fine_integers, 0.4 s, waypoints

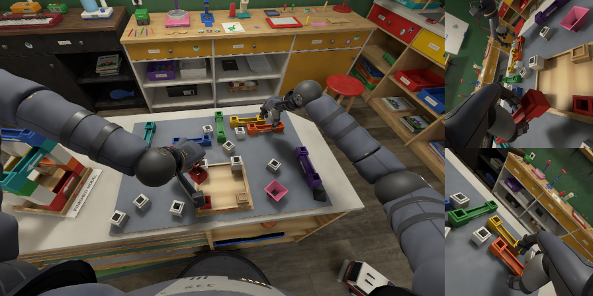R 650 -142 103, 0 1 -100, 91 41 0, 49, tips 15 15 125, 24 78 126, 7 79 126, -10 40 66, -22 39 59. L 410 127 132, 22 30 -93, -81 58 0, 22, tips 15 -26 124, 24 -63 126, 6 -64 125, -10 -43 56, -22 -42 51. Base. Head 4 53. Camera 124 6 609, 60 4 -80, 7 -100 0
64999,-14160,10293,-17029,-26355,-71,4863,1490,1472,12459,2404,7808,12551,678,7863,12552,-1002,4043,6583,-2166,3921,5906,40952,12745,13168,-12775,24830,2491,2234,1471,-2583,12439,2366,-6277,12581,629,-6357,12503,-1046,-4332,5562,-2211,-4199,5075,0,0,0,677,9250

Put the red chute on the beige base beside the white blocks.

68770,-16812,7217,-19957,-24284,-71,4859,1484,1453,12457,2402,7813,12548,674,7900,12547,-1004,4045,6541,-2122,3897,5866,40535,10330,12696,-5688,27055,1040,748,1778,-5050,11647,2173,-4943,12070,545,-5230,12000,-1068,-4362,5548,-2167,-4197,5067,0,0,1,648,9247
